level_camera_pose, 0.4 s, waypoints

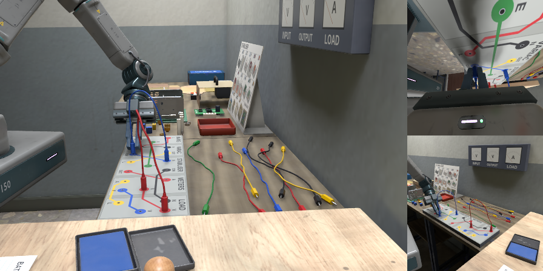R -191 305 1037, 1 76 -65, 100 -2 -1, 11. Base. Camera 354, 0 26 96, 100 1 0
R452576509501576435600498499011 B500500500

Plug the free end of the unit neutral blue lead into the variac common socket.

R452579509501577436600498499007
